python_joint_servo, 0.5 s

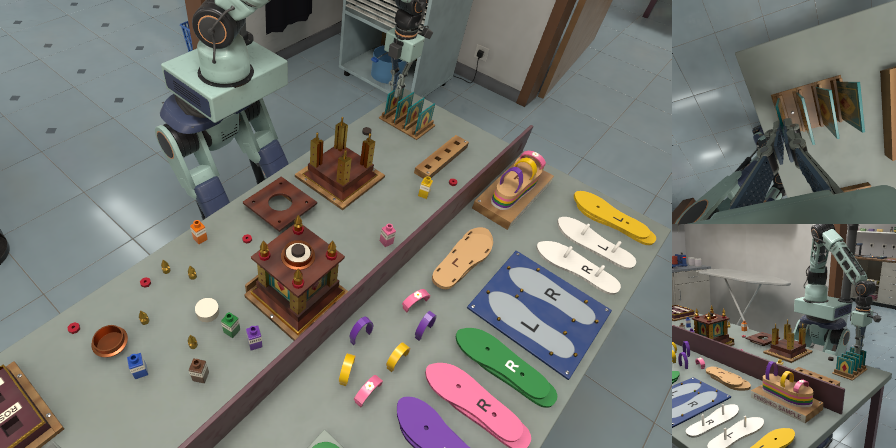R joints -31 43 35 101 -33 46 -8, 305 426 871, 0 0 -100, 100 -1 0, 3. Torso joints 354. Base. Camera 1030 -713 1746, -41 52 -75, 73 68 6
arm.servo_j([-0.545, 0.757, 0.610, 1.755, -0.570, 0.809, -0.135])
arm.gripper.move(0.003)
torso.move(0.354)
base.move(0.000, 0.000, 0.000)

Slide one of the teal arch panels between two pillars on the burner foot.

arm.servo_j([-0.430, 0.585, 0.705, 1.755, -0.447, 0.967, -0.251])
arm.gripper.move(0.000)
